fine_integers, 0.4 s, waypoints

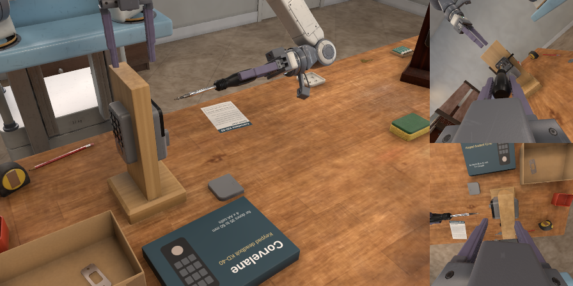R 709 25 343, 0 0 -100, -18 -98 0, 56. L 700 270 229, 0 -100 0, -77 0 -63, 33. Camera 1365 -194 649, -69 41 -60, 52 86 -1
70850,2531,34279,31280,-2864,11,5621,69973,26994,22949,8042,-16941,16960,3283

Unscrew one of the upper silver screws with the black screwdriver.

70847,5643,34272,30016,-9253,13,5621,69974,26944,22890,8017,-16955,16987,2280
